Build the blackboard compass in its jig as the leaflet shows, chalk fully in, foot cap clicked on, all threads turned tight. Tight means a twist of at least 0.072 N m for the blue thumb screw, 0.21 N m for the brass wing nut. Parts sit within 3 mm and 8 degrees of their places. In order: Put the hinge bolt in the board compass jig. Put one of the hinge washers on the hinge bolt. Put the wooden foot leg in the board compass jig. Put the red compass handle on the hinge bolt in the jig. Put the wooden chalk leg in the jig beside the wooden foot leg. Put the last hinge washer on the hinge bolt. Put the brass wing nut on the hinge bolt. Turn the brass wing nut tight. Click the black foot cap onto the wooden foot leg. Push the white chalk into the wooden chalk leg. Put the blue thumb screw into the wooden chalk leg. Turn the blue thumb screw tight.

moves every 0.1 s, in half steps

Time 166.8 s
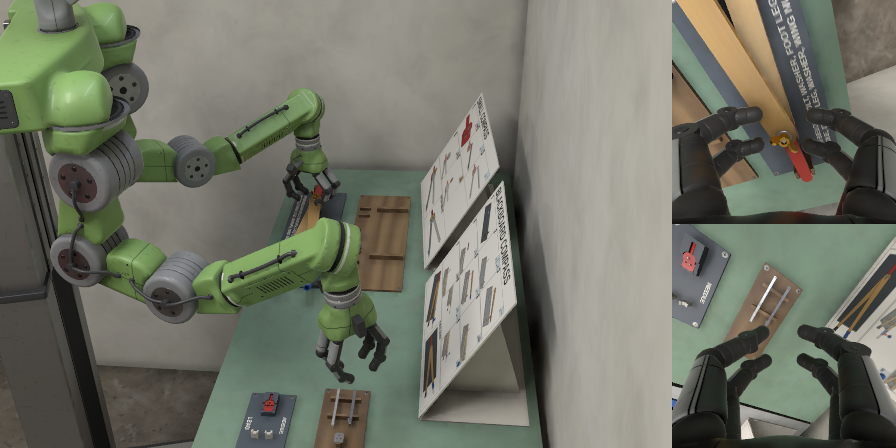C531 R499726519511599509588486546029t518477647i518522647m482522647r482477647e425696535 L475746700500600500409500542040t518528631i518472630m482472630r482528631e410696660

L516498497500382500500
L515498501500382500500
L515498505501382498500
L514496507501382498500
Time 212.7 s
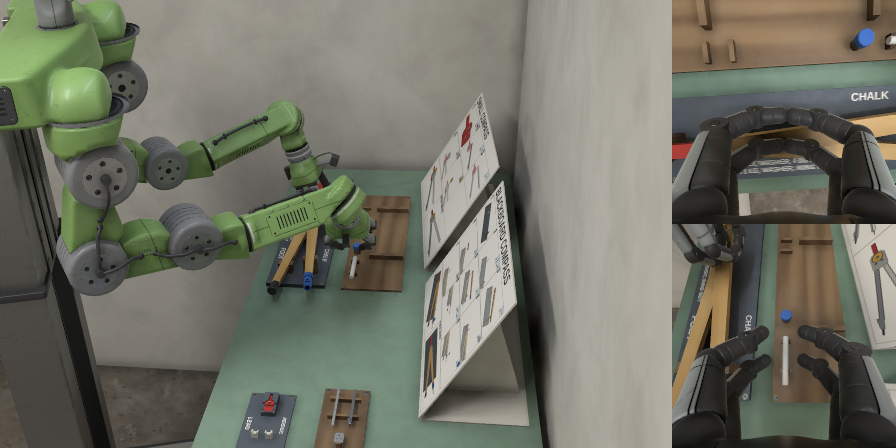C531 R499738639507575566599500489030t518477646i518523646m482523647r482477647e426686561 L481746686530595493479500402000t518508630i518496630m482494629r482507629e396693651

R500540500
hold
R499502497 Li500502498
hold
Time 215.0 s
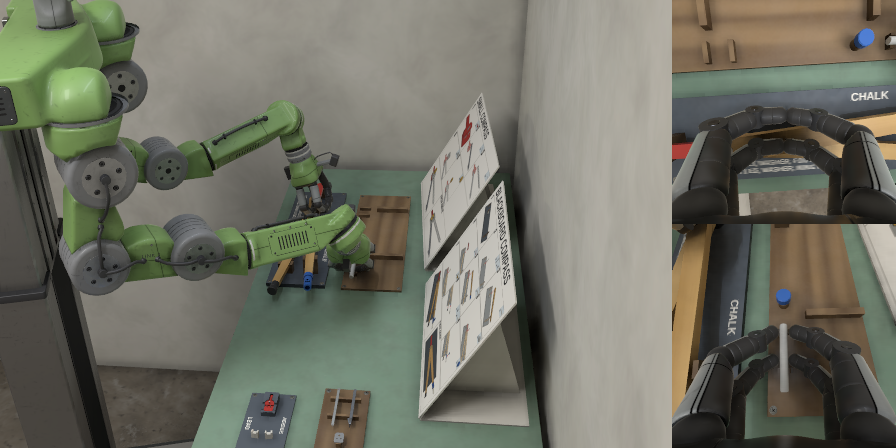C531 R499751638509574567599500487009t518488646i518513646m482512647r482487647e426691561 L481746686530595493479499402000t518508630i518495630m482494629r482507629e396693651

Rt500504500i500496500m500498500r500506500
Rt500504500i500496500m500500499r500501499
Rt500504500i500496500m500500499r500501499
Rt500504500i500496500
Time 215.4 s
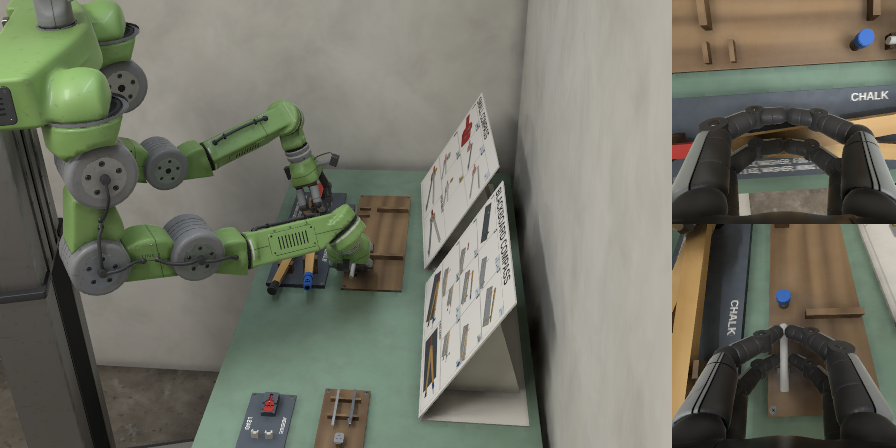C531 R499751638509574567599500487000t518493646i518508646m482512647r482488647e427691561 L481746686530595493479499402000t518508630i518495630m482494629r482507629e396693651

Rt500499500i500499500m500498499r500502499
Rt500503498i500494497m500492497r500509497
Rt500509495i500486493m500485493r500516493 Lr500499499
Rt500515492i500479488m500478489r500524488
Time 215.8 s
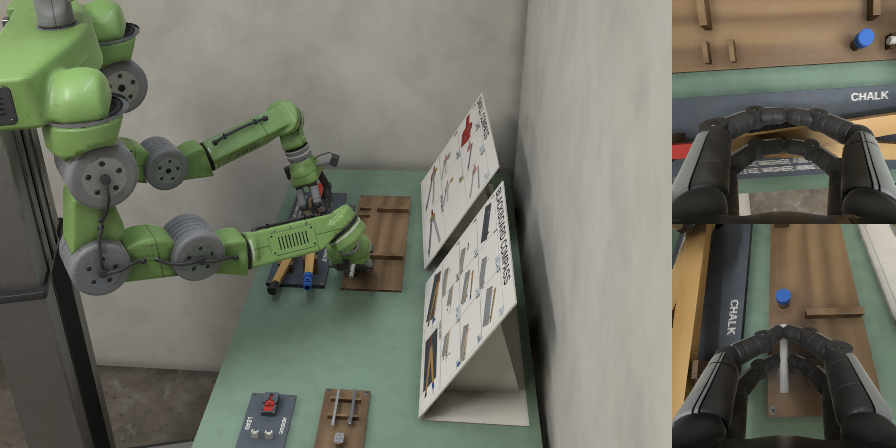C531 R499751638509574567599500487000t518494646i518506646m482510646r482489646e426691561 L481746686530595493479499402000t518508630i518495630m482494629r482507629e396693651

Rt500508496i500489494m500486494r500515494
Rt500501500i500499499m500496499r500505499 Lm500501500
Rt500500499
R499494497
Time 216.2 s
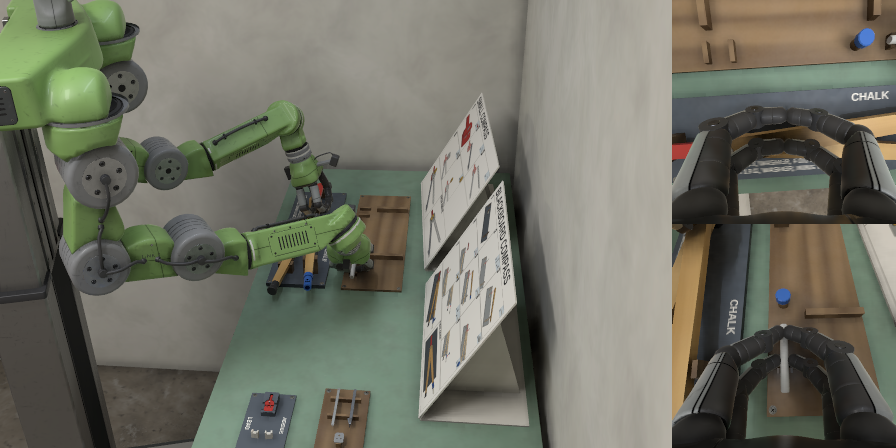C531 R499751638509574567599500487000t518494646i518507646m482511646r482489646e426691561 L481746686530595493479500402000t518508630i518495630m482494629r482507629e396693651

R498488499t500501499i500498499r500505498
R500476500 Lm500501500r500498500
R500464500
R497450497
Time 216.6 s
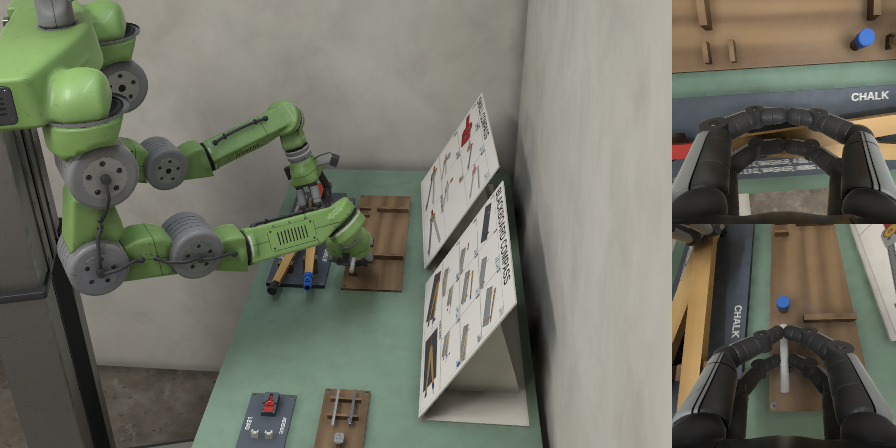C531 R499746638509574567599500487000t518493645i518507645m482511646r482489647e426690560 L481746686530595493479500402000t518508630i518495630m482494629r482507629e396693651

R494438492i500498499
R480448466501496504500e481502481 Le500500500
R463468435500494506500
R450490411501494511500t500502500i500497499
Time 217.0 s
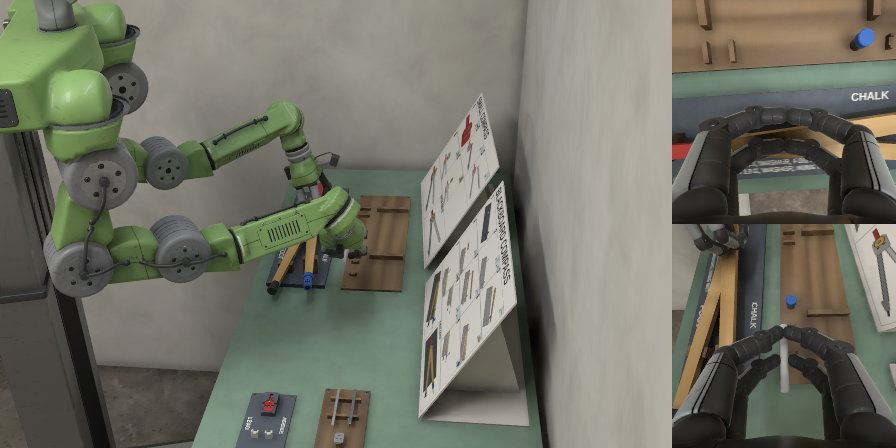C531 R494737629506574567599502489000t518493645i518507645m482511646r482489647e421689556 L481746686530595493479499402000t518508630i518495630m482494629r482507629e396693651

R446496403501494511500
R445502401501492511500
R443502400501492511500t500502499
R445502401500492513500
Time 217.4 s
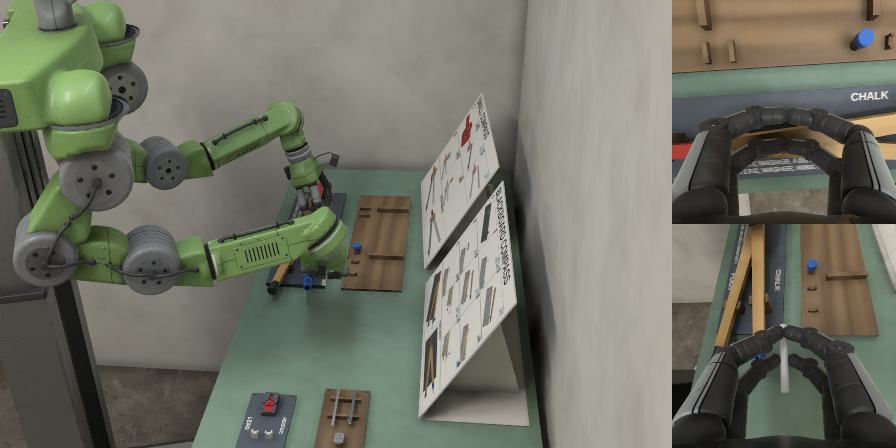C531 R483737609498574568599509493000t518494646i518507645m482511646r482489647e410690549 L481746686530595493479499402000t518508630i518495630m482494629r482507629e396693651

R445504403500492513500
R455518421501492511500
R468536447
R482538479501496504500
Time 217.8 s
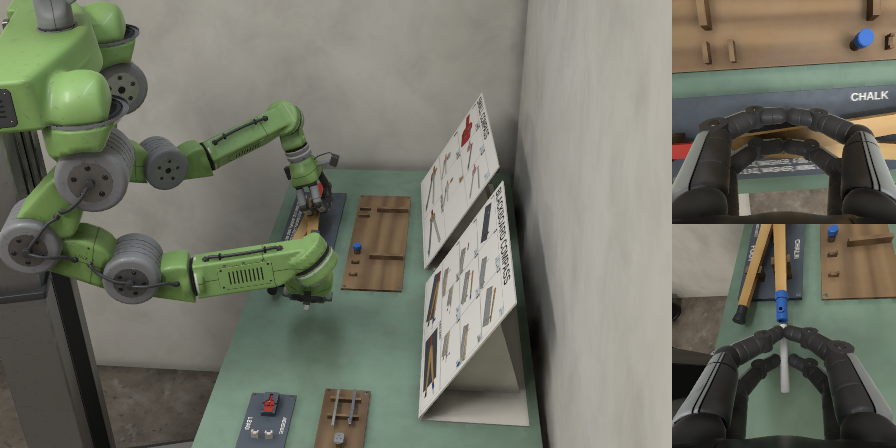C531 R475742595492573568599514496000t518494646i518507645m482511646r482489647e404692546 L481746686530595493479500402000t518508630i518495630m482494629r482507629e396693651

R493528502 Li500503499
R499514510
R498506506
hold
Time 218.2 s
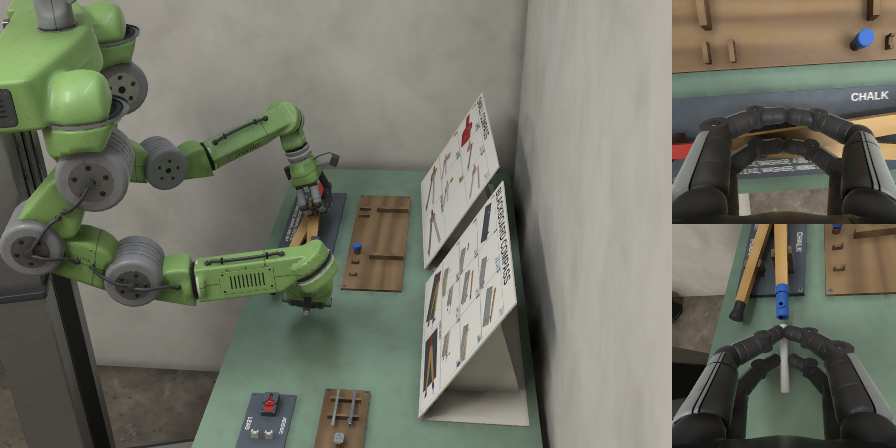C531 R475744596491573568599515497000t518494646i518507645m482511646r482489647e404693546 L481746686530595493479500402000t518508630i518496630m482494629r482507629e396693651

hold
R499496504
R499496508
R498496512e500512500 Le500500500
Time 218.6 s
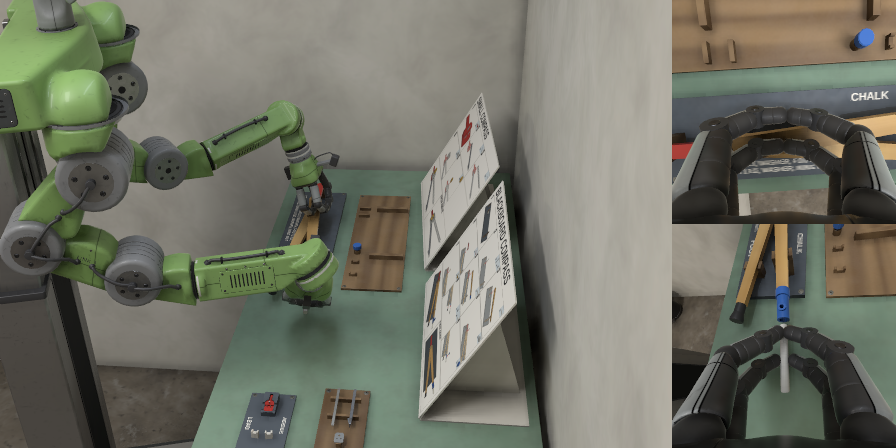C531 R475744597491573568599515497000t518494646i518507645m482511646r482489647e404693546 L481746686530595493479500402000t518508630i518496630m482494629r482507629e396693651

R498496512e499516502 Le500498500
R499496510
R499498510
R498500506
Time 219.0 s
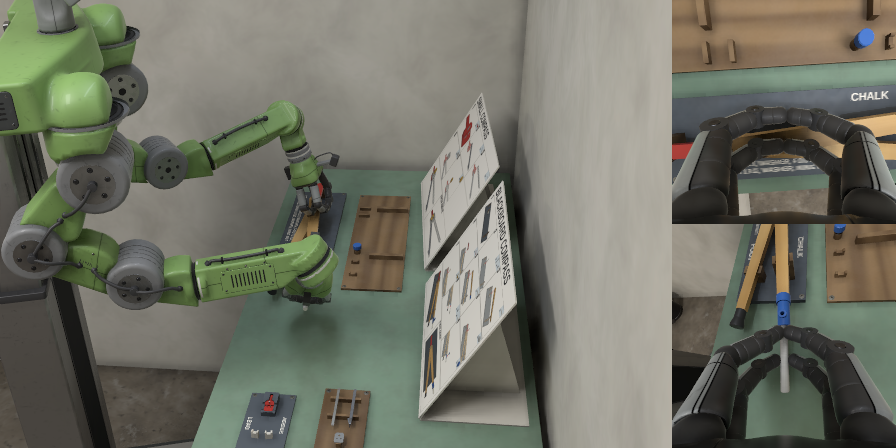C531 R475744599491573568599515497000t518494646i518507645m482511646r482489647e404695546 L481746686530595493479500402000t518508630i518496630m482494629r482507629e396692651

Li500502499
hold
hold
R499498510
R499498521
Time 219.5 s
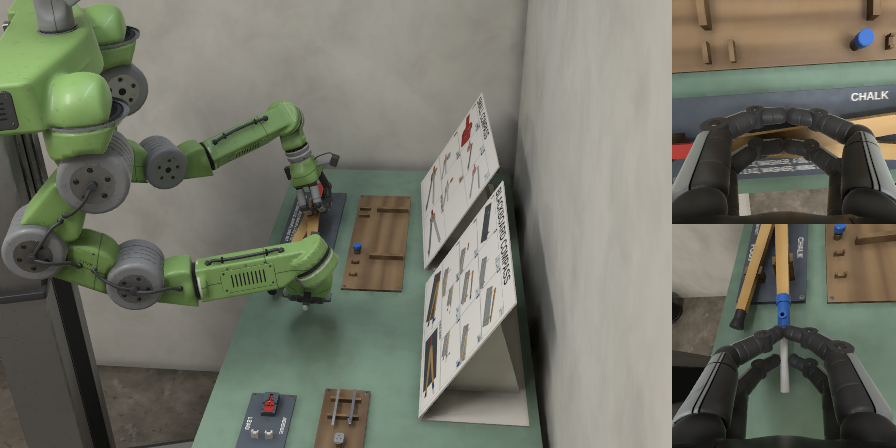C531 R475744600491573568599515497000t518494646i518507645m482511646r482489647e404695546 L481746686530595493479500402000t518508630i518496630m482494629r482506629e396692651

R500500525
R499500523
R499500523
R497498520
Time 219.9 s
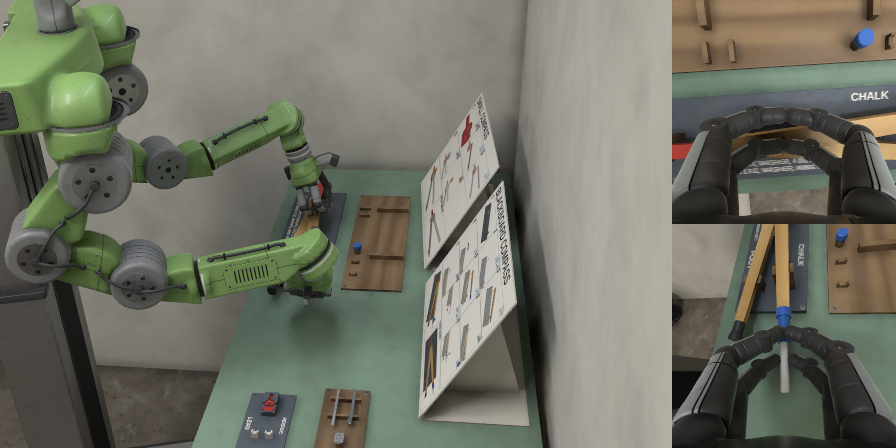C531 R475744605491573568599515497000t518494646i518507645m482511646r482489647e405696547 L481746686530595493479500402000t518508630i518496630m482494629r482507629e396692651

R499498515
R499498510
hold
R499498504
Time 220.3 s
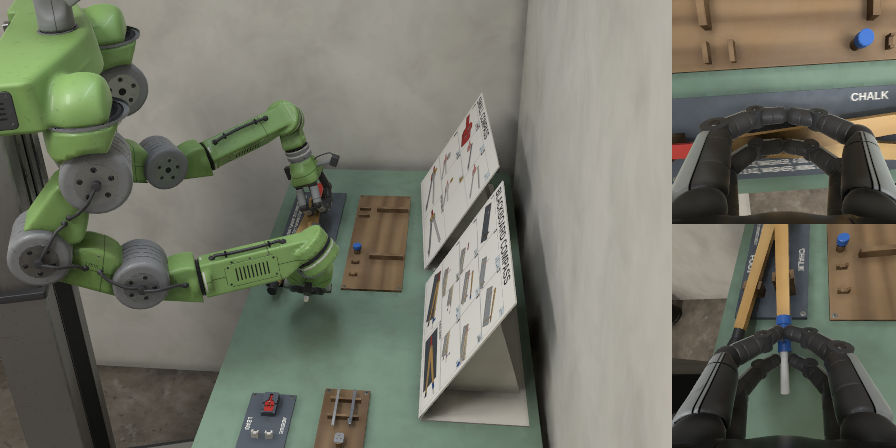C531 R475744608491573568599515497000t518494646i518507645m482511646r482489646e406696547 L481746686530595493479500402000t518508630i518496630m482494629r482506629e396692651

hold
hold
hold
R498500499
hold
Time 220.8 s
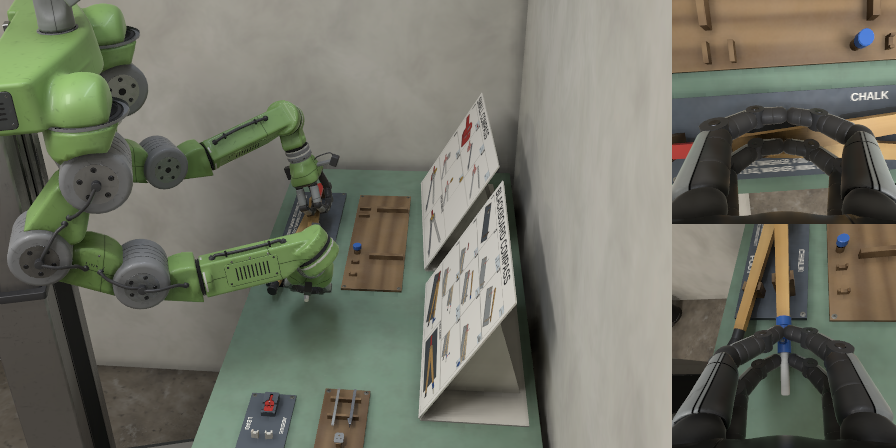C531 R475744608491573568599515497000t518494646i518507645m482511646r482490646e406696547 L481746686530595493479500402000t518508630i518496630m482494629r482506629e396692651

hold
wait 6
Rt500501500i500498500m500496499r500504499 Lt500499499
Rt500494500i500505500m500502499r500498499
Rt500487501i500512501m500509500r500491500
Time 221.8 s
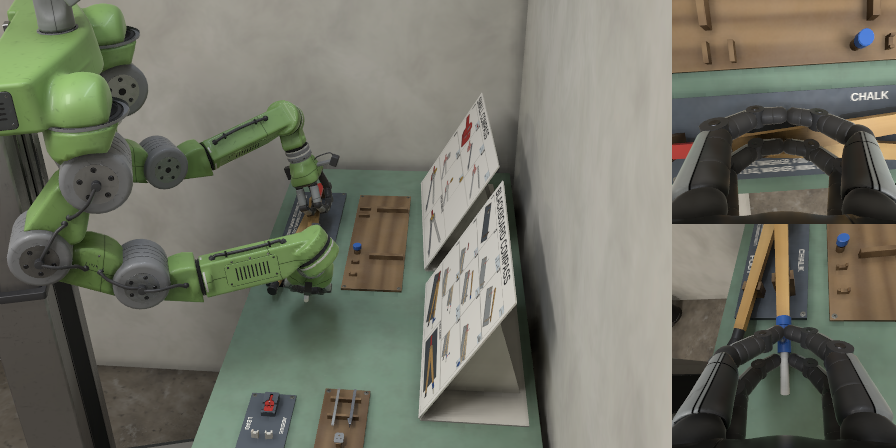C531 R475744608491573568599515497000t518493646i518508646m482512647r482489646e406696547 L481746686530595493479500402000t518509630i518496630m482494629r482506629e396692651

Rt500484501i500515501m500511500r500488500 Li500501499
Rm500511501r500489501
Ri500507500m500506500
Rr500498500
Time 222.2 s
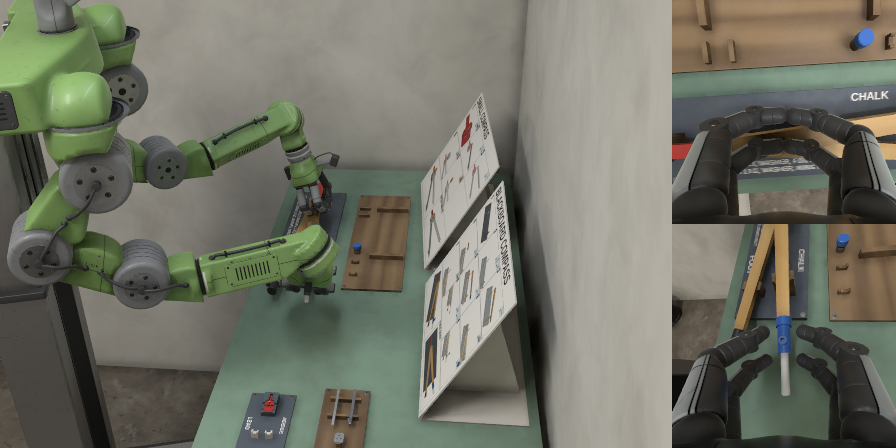C531 R475744608491573568599515497028t518477647i518522647m482523647r482478647e406696547 L481746686530595493479499402000t518509630i518495630m482494629r482506629e396692651

Li500502499
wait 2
R498490499498500499500
R497472501492500499500e499496502
R499452508485498495500e506498506 Le500502500
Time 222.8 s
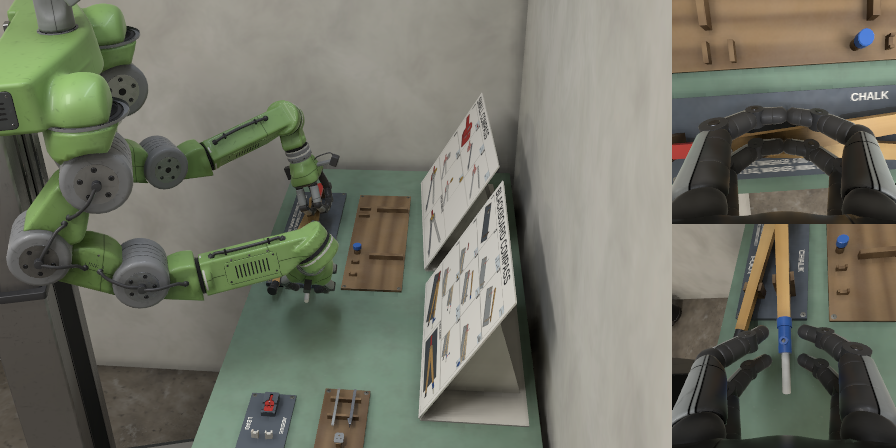C531 R475742608491574566599515497030t518477647i518523646m482523646r482477646e406695547 L481746686530595493479500402000t518509630i518495630m482494629r482506629e396693651

R500438517477490488500
R507444530475476481500
R514466547479458469500 Lr500499500
R520488560481444462500
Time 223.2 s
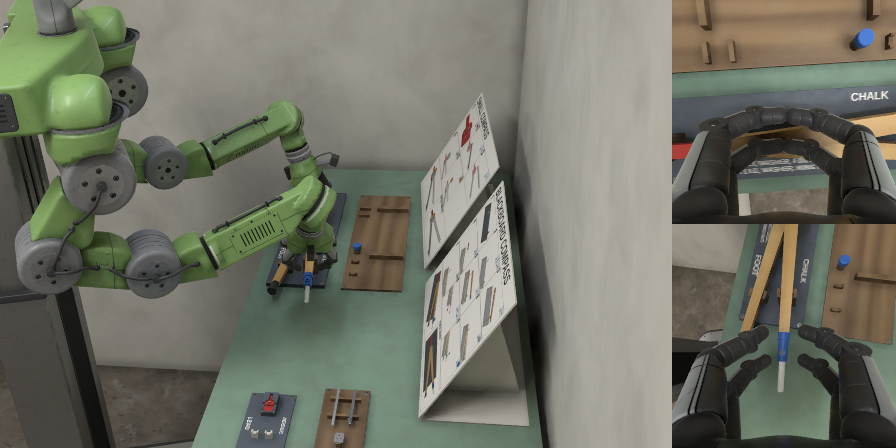C531 R476732613493585552599502511030t518477647i518523646m482523646r482477646e411693551 L481746686530595493479500402000t518509630i518495630m482494629r482506629e396693651

R522498565481436462500
R522500565483432464500 Lt500498500i500503499
R523500563484432465500
R522502560484430467500
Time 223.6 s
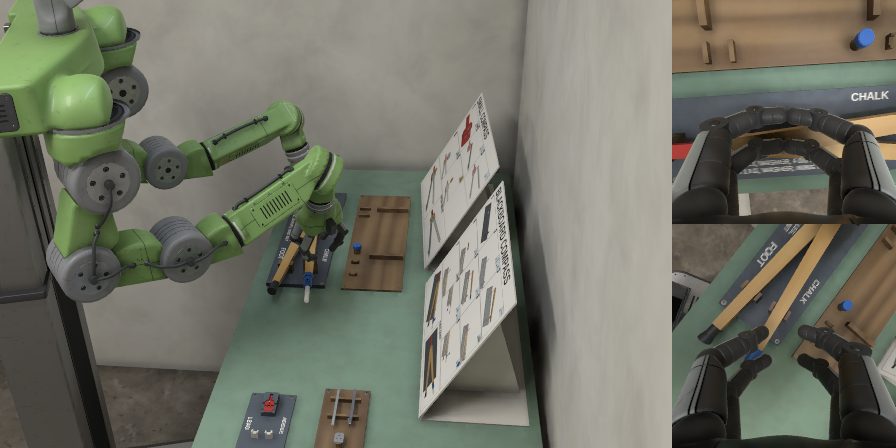C531 R481732626494592538581482556030t518477647i518523646m482523646r482477646e422692562 L481746686530595493479500402000t518508630i518495630m482494629r482507629e396692651

R524502559483430471500
R526502560481430475500
R527502558482428477500
R527502556482428479500
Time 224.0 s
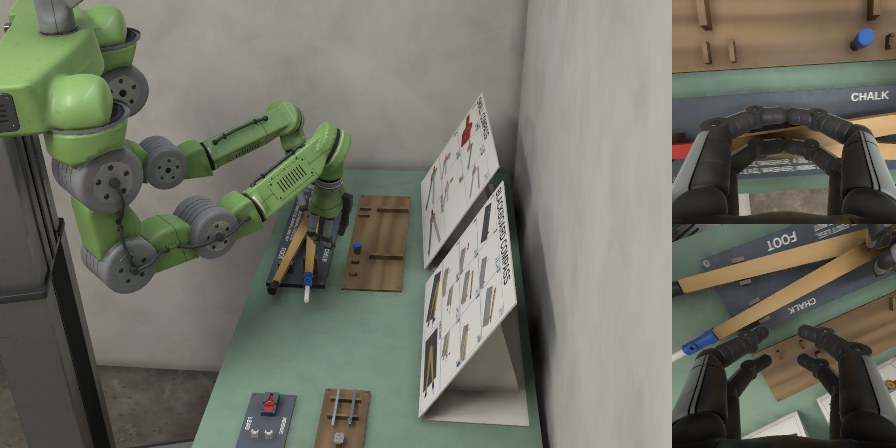C531 R487733638496597522539481590030t518477647i518523646m482523646r482477646e432688575 L481746686530595493479500402000t518508631i518495630m482494629r482507629e396692651

R530502555481428481500
R532500553482426483500
R532502553481426487500
R529512546484436492500
